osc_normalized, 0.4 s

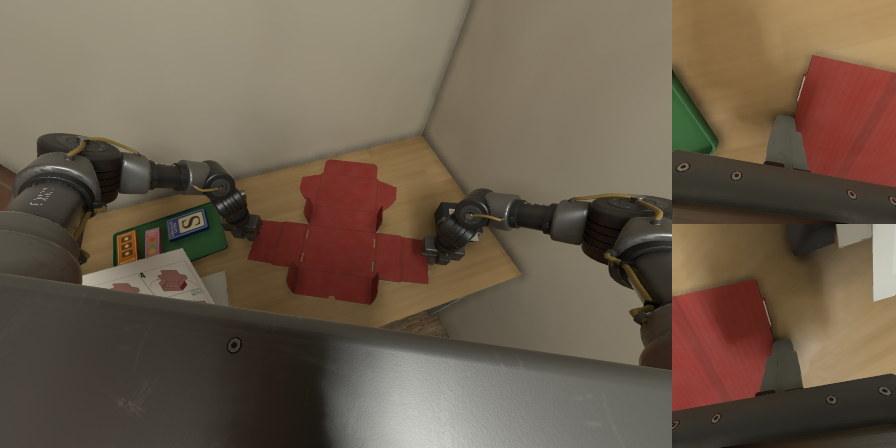R 458 -257 792, 0 -1 -100, 0 -100 1, 0. L 461 349 792, 0 1 -100, 0 -100 -1, 0. Base. Head 8 60. Camera 116 9 1564, 49 7 -87, 14 -99 0

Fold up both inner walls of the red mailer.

[-0.001, 0.005, 0.061, 0.000, 0.000, 0.000, 0.99, -0.004, -0.007, 0.060, 0.000, 0.000, 0.000, 1.00, 0.000, 0.000, 0.000, 0.000, 0.000]
